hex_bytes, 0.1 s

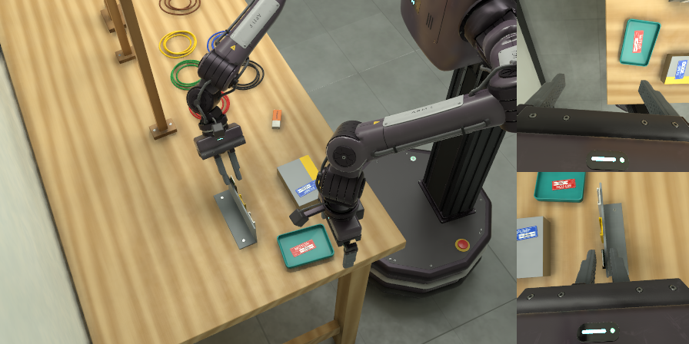R -136 1270 850, 25 79 -56, -91 0 -41, 20. L 96 1157 616, 0 100 0, -30 0 95, 110. Camera 1363, -5 83 56, 100 6 0

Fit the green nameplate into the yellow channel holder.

800800800800800800FFF800800800800800800000
